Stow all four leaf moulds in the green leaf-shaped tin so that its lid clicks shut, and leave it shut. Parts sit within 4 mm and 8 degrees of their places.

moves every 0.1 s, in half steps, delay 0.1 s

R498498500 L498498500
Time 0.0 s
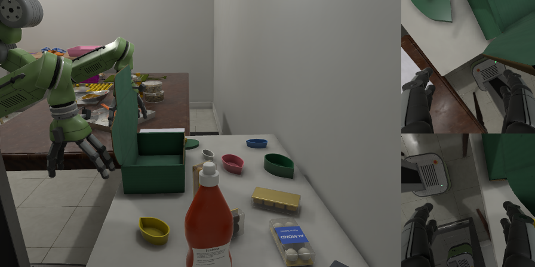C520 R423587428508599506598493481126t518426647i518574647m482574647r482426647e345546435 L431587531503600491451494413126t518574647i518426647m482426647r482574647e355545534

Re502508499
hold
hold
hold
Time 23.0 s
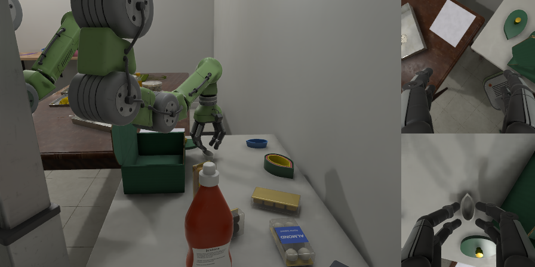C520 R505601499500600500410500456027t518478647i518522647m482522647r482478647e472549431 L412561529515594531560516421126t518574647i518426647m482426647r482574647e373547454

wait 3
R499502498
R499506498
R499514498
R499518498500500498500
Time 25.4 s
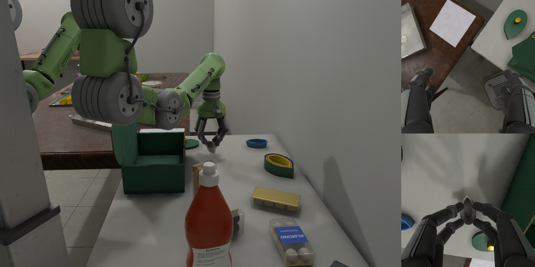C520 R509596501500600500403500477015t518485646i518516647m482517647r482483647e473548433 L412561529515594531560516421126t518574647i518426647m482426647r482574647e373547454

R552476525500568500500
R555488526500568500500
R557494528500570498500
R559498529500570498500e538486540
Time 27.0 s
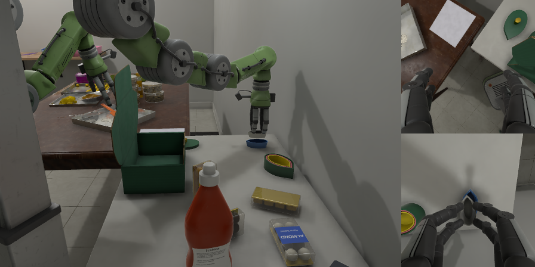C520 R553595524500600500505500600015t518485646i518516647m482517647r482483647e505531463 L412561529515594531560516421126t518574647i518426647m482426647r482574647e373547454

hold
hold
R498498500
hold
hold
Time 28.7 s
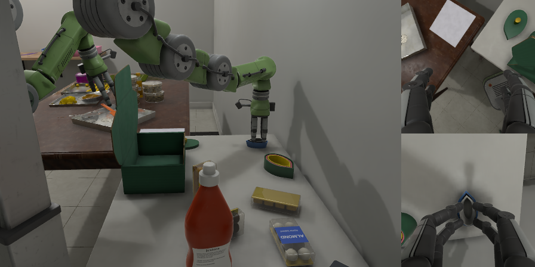C520 R553603525500600501511499599016t518484646i518516646m482517646r482483646e505531464 L412561529515594531560516421126t518574647i518426647m482426647r482574647e373547454

Rm500508501
Rt500498500m500503500
Rr500499500
hold
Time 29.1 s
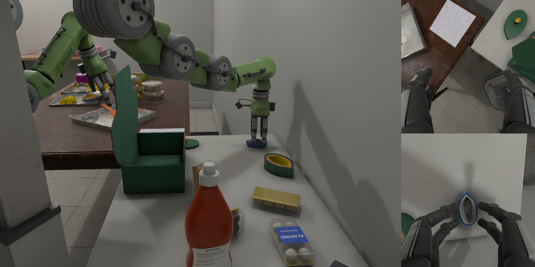C520 R553603525500600501511499599037t518474646i518527647m482526646r482473646e505531464 L412561529515594531560516421126t518574647i518426647m482426647r482574647e373547454

hold
hold
hold
R497498497
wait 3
R497498497500498500500
R497502497
R499504498498496500500
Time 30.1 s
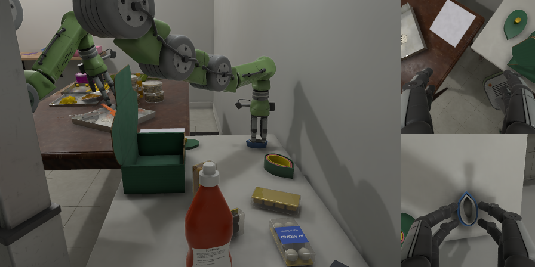C520 R553603525500600501510499599037t518474646i518527647m482526646r482473646e505532464 L412561529515594531560516421126t518574647i518426647m482426647r482574647e373547454

R499504498498494500500t500502500i500497500m500498500r500502500
Rt500504500i500495500m500495500r500505500
Ri500495500
Rt500504500i500495500m500495500r500505500
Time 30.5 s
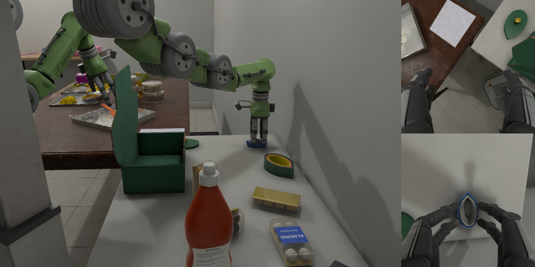C520 R553604525500600500507500600033t518476646i518525647m482525646r482475646e506531465 L412561529515594531560516421126t518574647i518426647m482426647r482574647e373547454

Rt500504500i500495500m500495500r500505500
Rt500502500i500499500m500499500r500501500
Rt500502499i500495498m500495498r500505498
Rt500504498i500492497m500492497r500509497
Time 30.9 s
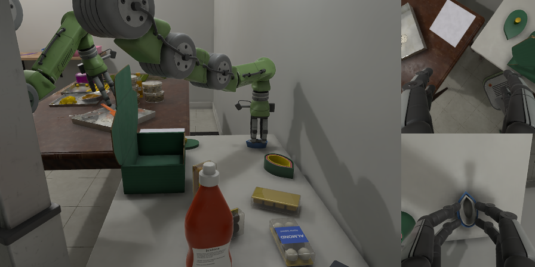C520 R553604525500600500507500600024t518480646i518520646m482521647r482478647e506531465 L412561529515594531560516421126t518574647i518426647m482426647r482574647e373547454

hold
R497492497
R497484495500498500500
R500470492500488500500t500504499
R500460484500476500500
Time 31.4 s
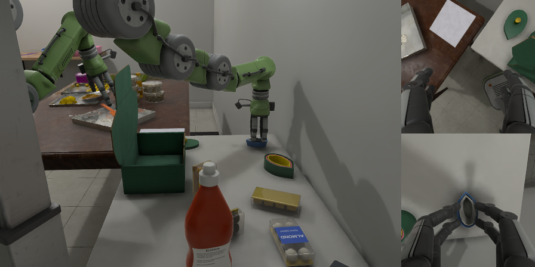C520 R553602525500600500506500600024t518479646i518520646m482521646r482478647e505531464 L412561529515594531560516421126t518574647i518426647m482426647r482574647e373547454

R503452472500458500500
R503456462500444502500
R507464454500434502500
R508474450500430500500
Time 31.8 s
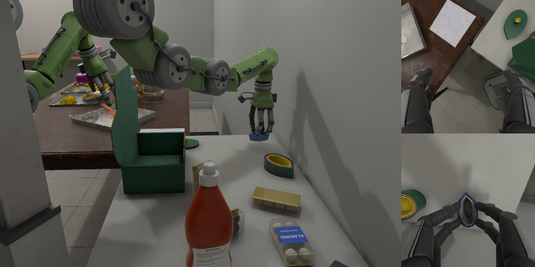C520 R554594519500600500474500596024t518479646i518520646m482521646r482478647e504534460 L412561529515594531560516421126t518574647i518426647m482426647r482574647e373547454

R507484446500430500500
R508492442498430500500
R508498440498430500500
R508500440498430501500
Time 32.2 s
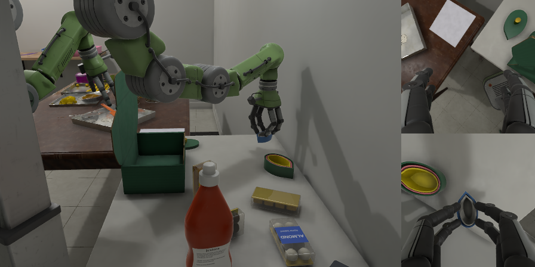C520 R556591508501600500431500572024t518479646i518520646m482521646r482478647e503537453 L412561529515594531560516421126t518574647i518426647m482426647r482574647e373547454

R508498440498430501500
R508498440500430500500
R508500440500430500500
R506498442498430500500
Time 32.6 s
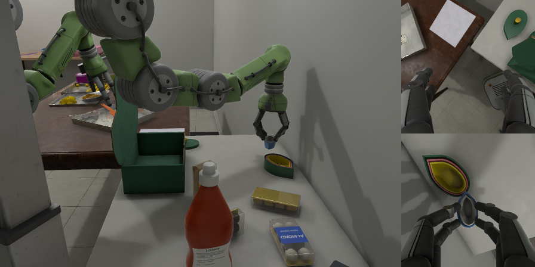C520 R558591496500600501405500530024t518479646i518520646m482521646r482478647e502539445 L412561529515594531560516421126t518574647i518426647m482426647r482574647e373547454

R508498440498428500500
R508498440500430500500
R507500444500434500500
R506500450498440500500
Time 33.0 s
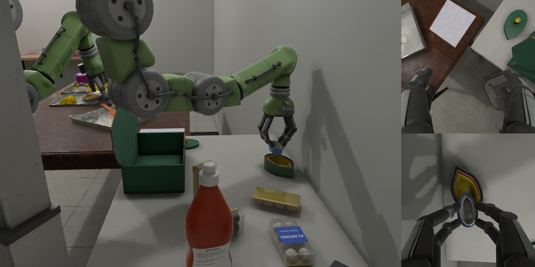C520 R561591484500600500402500480024t518479646i518520646m482521646r482478647e500540438 L412561529515594531560516421126t518574647i518426647m482426647r482574647e373547454

R505500464498456500500
R501500480500474500500
R498500491500488500500
hold
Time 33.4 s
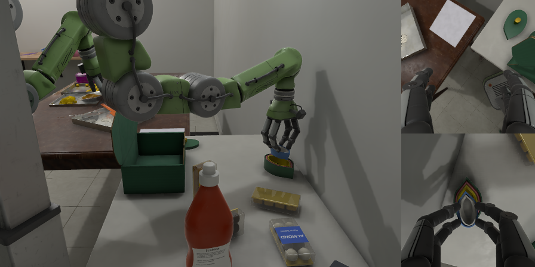C520 R562591477500600500411500454024t518479646i518520646m482521646r482477647e499540434 L412561529515594531560516421126t518574647i518426647m482426647r482574647e373547454

Re501480502
hold
R499498498
hold
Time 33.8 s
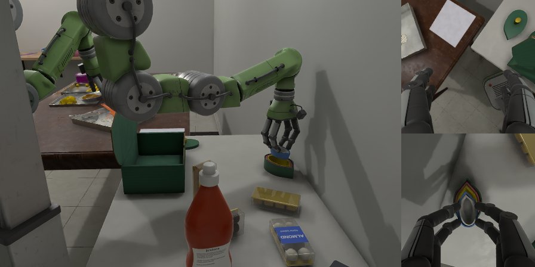C520 R562591477500600500412500453024t518479646i518520646m482521646r482477647e499538433 L412561529515594531560516421126t518574647i518426647m482426647r482574647e373547454

R499504498500504500500
R498510500500506500500
R498522500500506500500
R500530500500506500500
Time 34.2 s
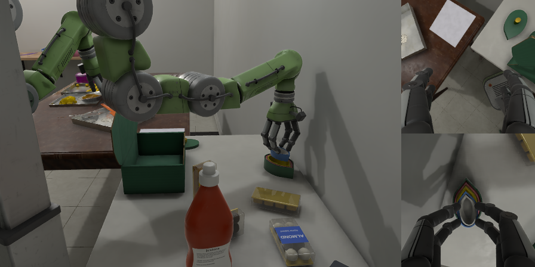C520 R562593477500600500410500456024t518479646i518520646m482521646r482477647e499539433 L412561529515594531560516421126t518574647i518426647m482426647r482574647e373547454

R498532500
R498528500
R496518499
R499510498
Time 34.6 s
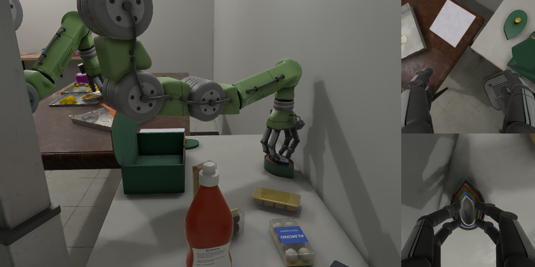C520 R562600477500600500409499458024t518479646i518520646m482521646r482477647e499542433 L412561529515594531560516421126t518574647i518426647m482426647r482574647e373547454

R499502498t500501499i500496498m500495498r500506498
Rt500497500i500502499m500501499r500500499
Rt500495500i500506500m500505500r500497500
Rt500495501i500507501m500506501r500496500
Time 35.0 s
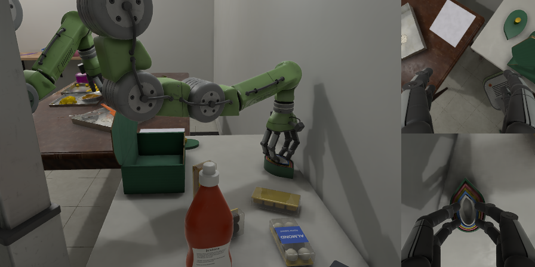C520 R562601477500600500409500458026t518478646i518520646m482521646r482477646e499543433 L412561529515594531560516421126t518574647i518426647m482426647r482574647e373547454

Rm500505501
Rr500498500
Ri500501500
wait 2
R496492499t500502499i500497499m500497499r500502499
R496482501500502500500t500506498i500492498m500492498r500508498e500490502
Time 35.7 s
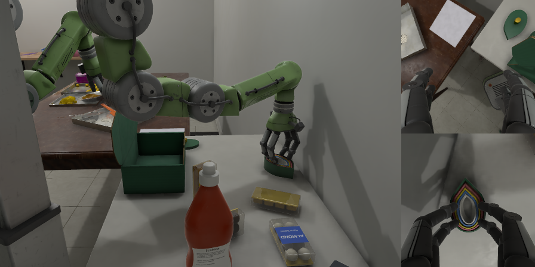C520 R562601477500600500409500458036t518474647i518526647m482527647r482474646e499543433 L412561529515594531560516421126t518574647i518426647m482426647r482574647e373547454

R488466507500510498500t500501500i500498500m500498500r500501500
R478452515500522498500t500504499i500495499m500494499r500505499
R460448529500538498500t500498501i500503501m500503501r500497501
R444452544501550496500r500498501
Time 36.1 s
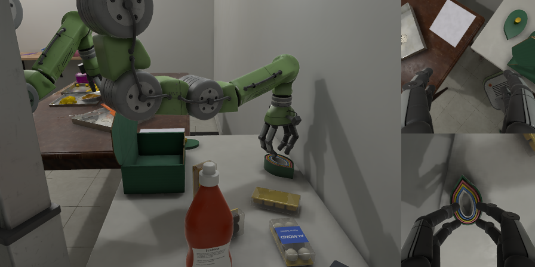C520 R560595479501600500406501465029t518477646i518522646m482522646r482478646e497541434 L412561529515594531560516421126t518574647i518426647m482426647r482574647e373546454

R431470555501558494500
R425486562501560496500
R423496564501560496500
R421498563503560497500
